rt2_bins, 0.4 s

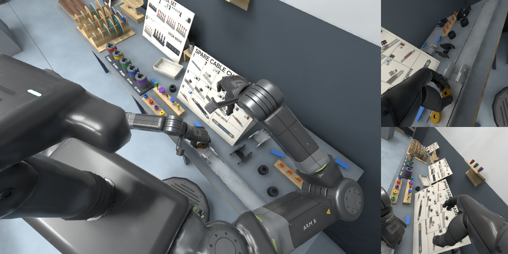R 408 -77 331, 14 11 -98, 76 63 17, 76, tips 15 1 124, 24 92 126, 7 92 125, -10 41 66, -22 39 60. L 329 -28 32, 0 0 -100, -56 83 0, 16, tips 20 -30 124, 25 -61 126, 6 -62 124, -10 -43 56, -22 -42 51. Base. Camera 48 -163 817, 39 25 -88, 49 -87 -3

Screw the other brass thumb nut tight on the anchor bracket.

0 128 128 128 128 128 128 52 128 128 128 128 128 128 128 128 128 128 128 128 128 128 128 128 127 127 127 128 103 251 127 128 127 128 128 128 128 128 128 128 128 128 128 128 128 128 128 128
